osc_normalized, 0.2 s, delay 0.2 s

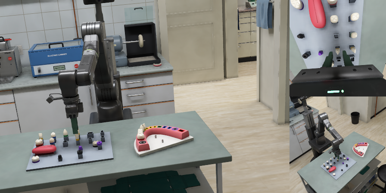R 618 -144 960, 0 0 -100, -100 -3 0, 32. Base. Camera 2191 44 1567, -95 7 -30, 10 99 -8

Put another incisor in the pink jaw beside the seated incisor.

[0.003, 0.010, -0.057, 0.000, 0.001, 0.007, 0.42, 0.000, 0.000, 0.000]
